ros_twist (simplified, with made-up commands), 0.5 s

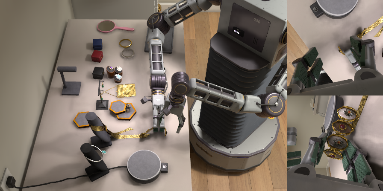R 692 -13 40, 65 71 -28, -19 -20 -96, 47. L 695 57 129, 24 1 -97, 48 -87 11, 78. Camera 1389 686 1432, -42 -49 -76, -73 68 -2

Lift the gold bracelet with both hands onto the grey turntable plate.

right_twist: {linear: {x: 0.002, y: 0.004, z: 0.000}, angular: {x: 0.00, y: 0.00, z: 0.00}}
right_gripper: {position: 0.038}
left_twist: {linear: {x: 0.000, y: 0.001, z: 0.003}, angular: {x: 0.00, y: 0.00, z: 0.00}}
left_gripper: {position: 0.078}
